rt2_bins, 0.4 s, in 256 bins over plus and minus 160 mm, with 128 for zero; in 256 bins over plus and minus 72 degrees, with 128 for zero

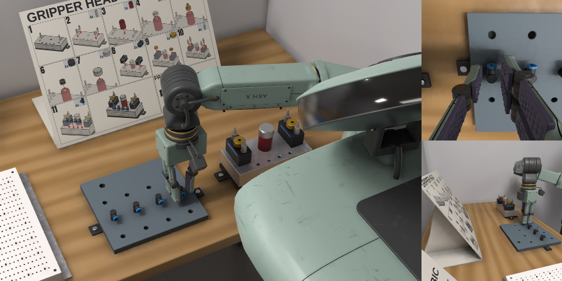R 595 62 46, 0 0 -100, 1 100 0, 23. Base. Camera -271 483 1070, 64 -36 -68, -47 -88 3

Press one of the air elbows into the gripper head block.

0 128 128 122 128 128 128 206 128 128 128
